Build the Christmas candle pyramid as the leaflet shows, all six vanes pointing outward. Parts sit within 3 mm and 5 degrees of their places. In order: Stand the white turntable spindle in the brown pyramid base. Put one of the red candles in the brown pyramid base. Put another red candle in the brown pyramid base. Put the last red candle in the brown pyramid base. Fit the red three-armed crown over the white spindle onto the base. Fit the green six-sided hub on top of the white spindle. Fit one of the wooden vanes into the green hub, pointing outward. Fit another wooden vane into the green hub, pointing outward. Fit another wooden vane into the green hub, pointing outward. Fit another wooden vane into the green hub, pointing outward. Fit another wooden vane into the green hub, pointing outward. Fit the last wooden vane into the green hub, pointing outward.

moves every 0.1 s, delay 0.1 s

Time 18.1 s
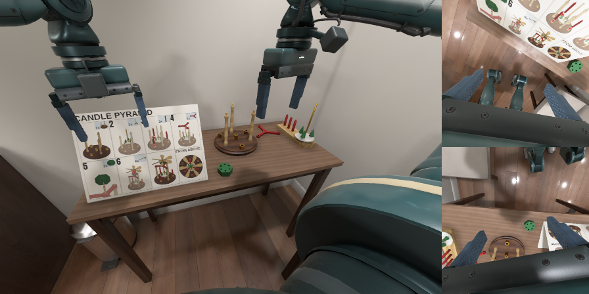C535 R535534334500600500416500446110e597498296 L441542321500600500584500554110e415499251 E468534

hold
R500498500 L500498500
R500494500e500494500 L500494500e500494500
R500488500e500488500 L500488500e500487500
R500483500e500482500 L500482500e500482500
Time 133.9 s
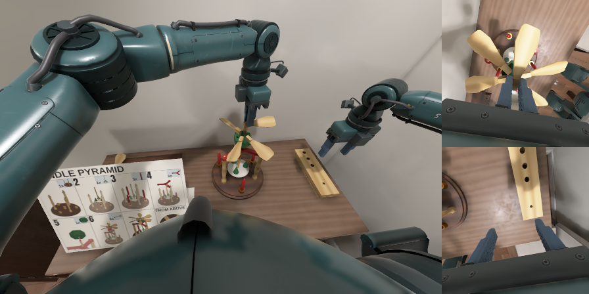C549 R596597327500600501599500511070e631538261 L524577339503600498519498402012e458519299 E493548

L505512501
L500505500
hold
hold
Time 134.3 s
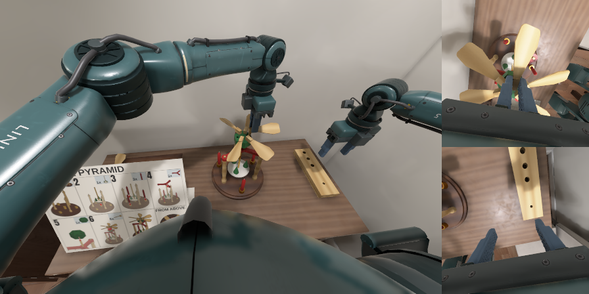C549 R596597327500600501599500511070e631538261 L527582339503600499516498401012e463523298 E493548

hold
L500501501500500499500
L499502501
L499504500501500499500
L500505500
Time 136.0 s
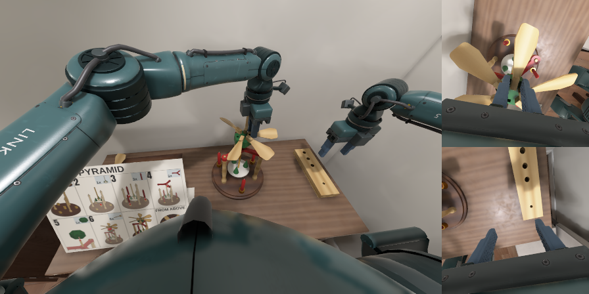C549 R596597327500600501599500511070e631538261 L527587339504600500516499401016e461526299 E493548

L500495500
L500491500
L498487500e500490499
L481486500500495500500e481486502
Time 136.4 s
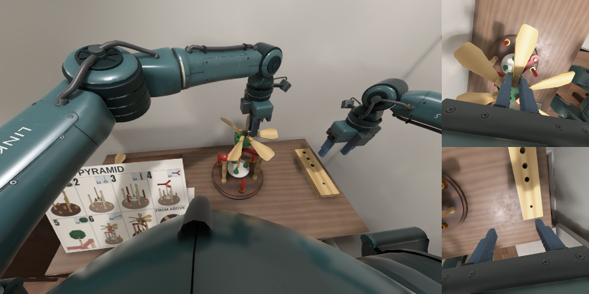C549 R596597327500600501599500511070e631538261 L527584339504600500516499401015e461525299 E493548

L460490501499488500500e458486504
L446500502499484500500e447491504
L442512501499483501505e446497501
L442518500499483501500e447502498
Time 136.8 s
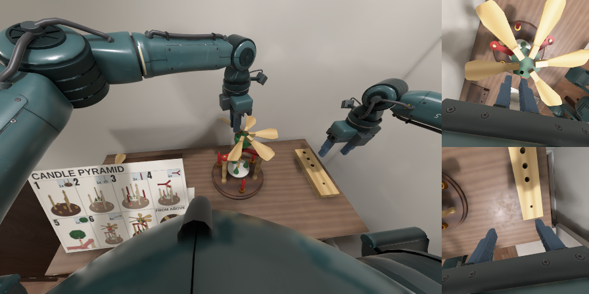C549 R596597327500600501599500511070e631538261 L509582340504600500533499406015e446519300 E493548

L442519501499482501500e451503495
L441519501499482500500e452502491
L442519501499483500500
L442519501499483501500
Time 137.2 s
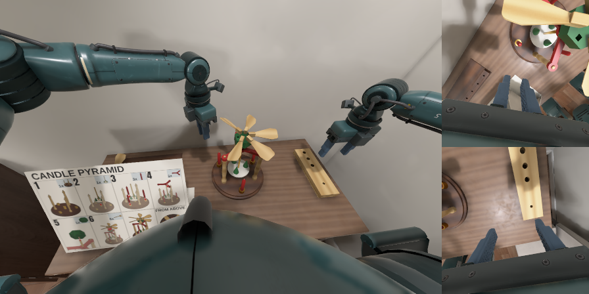C549 R596597327500600501599500511070e631538261 L483591340504600500558498418020e423520298 E493548

L442519501499483501505
L442519501499483501500e463507483
L442519501499483501500e467505482
L442518502500483501500e469506481
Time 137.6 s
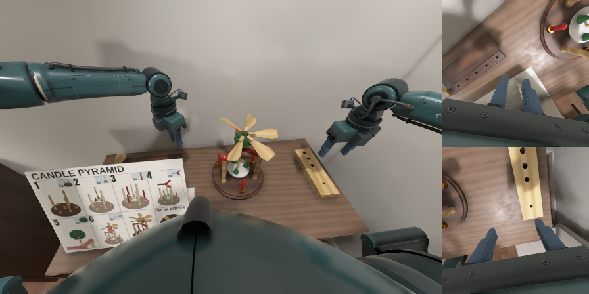C549 R596597327500600501599500511070e631538261 L457599340503600500577498436025e405524291 E493548

L443519501500483501500e471507480
L443519501500483501500e474510481
L442519501500483501505e477511482
L442519501500483500500e480510483
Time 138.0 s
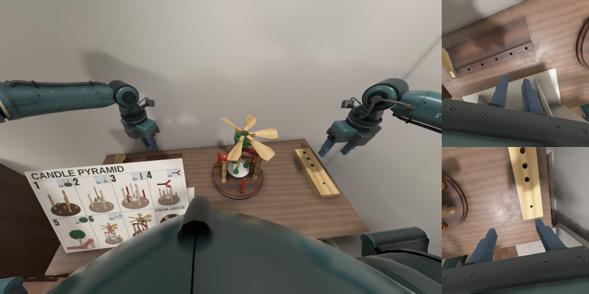C549 R596597327500600501599500511070e631538261 L431607341502600500591499459025e392527282 E493548

L442519501500483500505e483509484
L443518502500483501500
L443519501500483501500
L443520501500483501500
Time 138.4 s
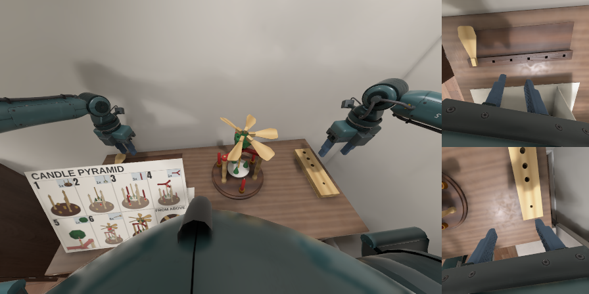C549 R596597327500600501599500511070e631538261 L405616341501600500599499484034e384532275 E493548

L445521502500484501500
L453526502500486501500e501516502
L463532501500489501500e505519506
L477529501500493501500e506518505
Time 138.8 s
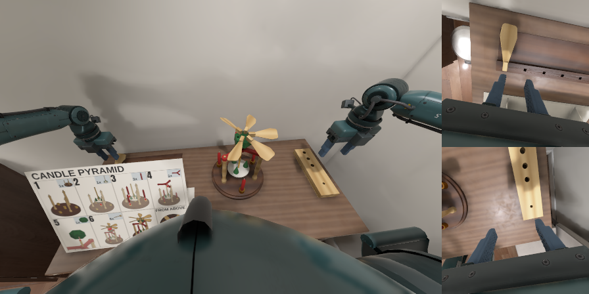C549 R596597327500600501599500511070e631538261 L383627341500600500600500507034e382539273 E493548

L490521501e505513504
L498511501e504504503
L500503500501500500500e500501501
hold
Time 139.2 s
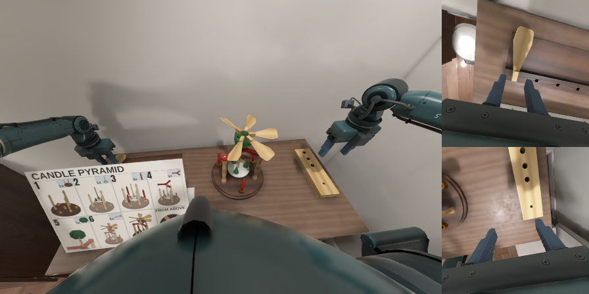C549 R596598327500600501599500511070e631538261 L378635341500600500599500511034e384545275 E493548

hold
L500504500500499500500
L500510499500498500493
L500517499500498500500
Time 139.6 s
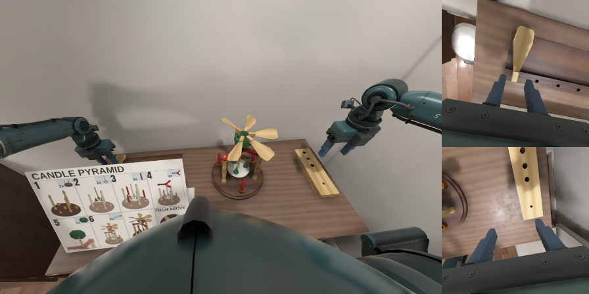C549 R596598327500600501599500511070e631538261 L378636341500600500599500513034e384545275 E493548

L500520500500498500500
L500516500
L500509500
L500504500
